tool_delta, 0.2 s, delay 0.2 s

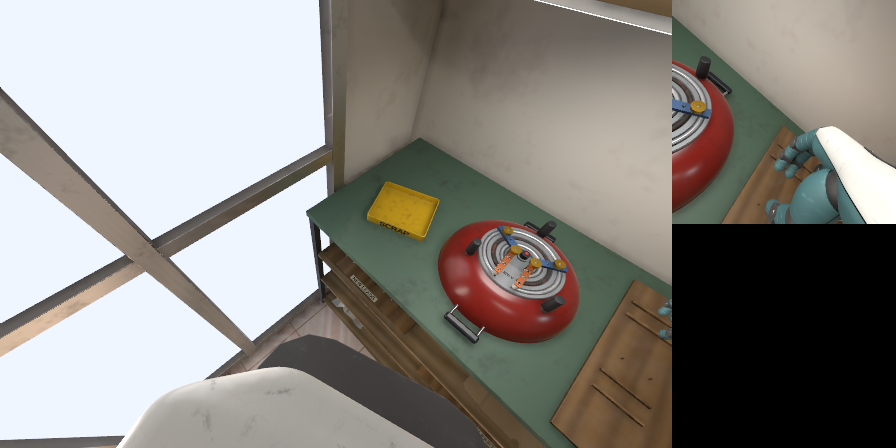R 601 515 151, 0 100 0, 69 0 72, 31, tips 15 24 124, 24 70 125, 6 70 125, -10 40 66, -21 39 59. Base. Head 27 54. Camera 728, 0 81 59, 100 0 0

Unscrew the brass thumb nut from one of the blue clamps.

R500499499500500500500t500500500i500500500m500500500l500500500 B528523596
